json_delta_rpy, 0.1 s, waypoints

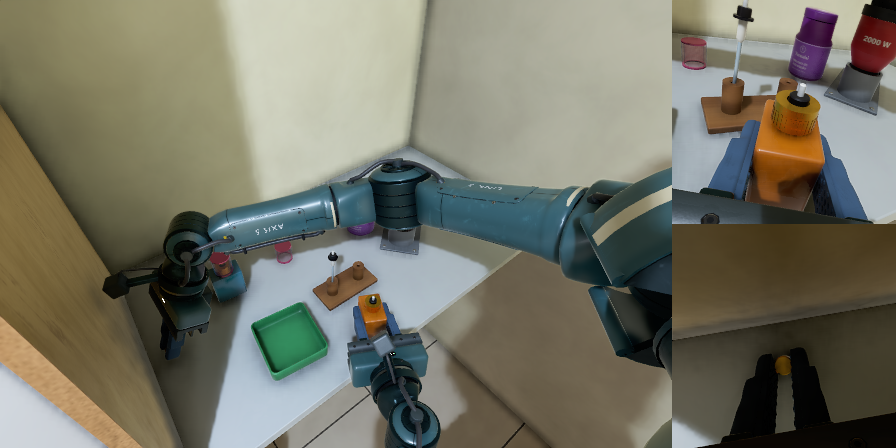R 622 -252 33, 29 31 -91, 75 -66 1, 12. L 306 -356 38, 31 -94 -17, -95 -31 -2, 37. Base. Camera 303 14 573, 12 -73 -67, -99 -15 -1

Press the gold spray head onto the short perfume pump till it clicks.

{"right": {"position": {"x": -120.8, "y": -43.0, "z": 60.8}, "rotation": {"roll": -4.4, "pitch": 3.9, "yaw": 33.6}, "grip": 0.00}, "left": {"position": {"x": -0.3, "y": 0.8, "z": -0.3}, "rotation": {"roll": 0.1, "pitch": -0.1, "yaw": 0.0}, "grip": 0.24}, "base": {"forward": 0.0, "left": 0.1, "turn_left": 0.0}}
